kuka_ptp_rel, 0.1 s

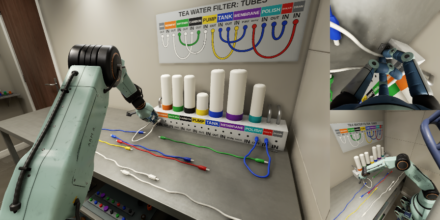R joints -28 33 80 -41 30 55, 641 270 46, 59 2 -81, 81 2 59, 15, tips 0 29 103, 9 -3 142, -9 -3 142. Torso joints 164. Base. Camera -53 -248 430, 80 49 -35, 50 -86 -6

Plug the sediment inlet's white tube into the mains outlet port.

GRIP(18.0)
SET_index({index_x 0.1, index_y -1.2, index_z -1.7})
SET_middle({middle_x 1.2, middle_y -1.1, middle_z -0.6})
